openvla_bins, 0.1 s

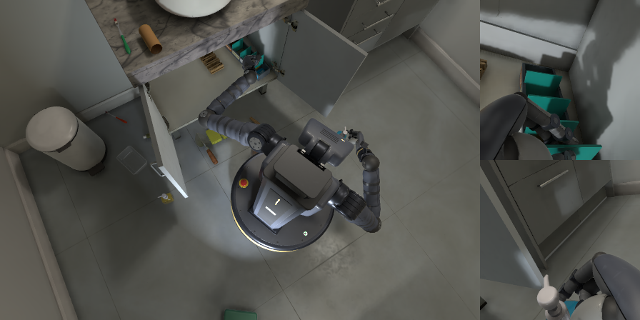R 527 -129 1402, -65 -29 70, 62 -74 27, 11, tips 15 28 124, 15 62 125, 6 45 63, -10 43 56, -22 42 51. L 98 -574 1572, 58 -35 73, 71 66 -24, 0, tips 18 -39 124, 28 -51 126, 6 -53 125, -10 -43 56, -22 -42 51. Base. Camera 1621, 1 -33 -94

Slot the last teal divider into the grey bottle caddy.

128 128 128 128 128 128 0 128 128 128 128 128 128 128 128 128 128 128 128 128 128 128 128 129 132 128 128 128 0 128 128 128 128 128 128 128 128 128 128 128 128 128 128 128 128 128 128
